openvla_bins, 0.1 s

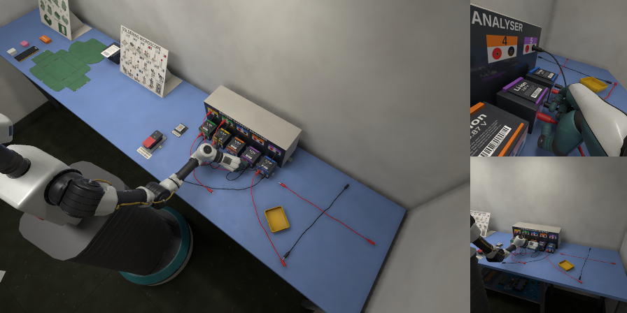R 36 36 1321, 49 20 85, 79 32 -53, 12, tips 17 28 106, 17 66 108, 6 43 74, -10 41 65, -22 39 59. Base. Camera 1207, -3 -49 -87

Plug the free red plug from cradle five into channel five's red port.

127 129 118 132 134 139 30 128 128 128 128 128 128 128 128 128 128 128 128 128 128 128 128 128 128
